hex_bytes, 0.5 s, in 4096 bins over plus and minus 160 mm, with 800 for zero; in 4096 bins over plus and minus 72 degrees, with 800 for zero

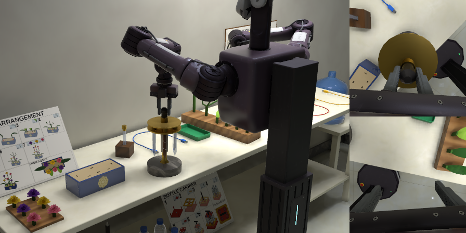R 276 694 2122, 0 100 0, 50 0 87, 110. L -42 693 1936, -1 100 0, 97 1 -22, 30. Base. Camera 967, 0 35 94, 100 0 0

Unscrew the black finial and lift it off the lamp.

8008008008008008000007FE8007FC7EF7F220AD4C800800800
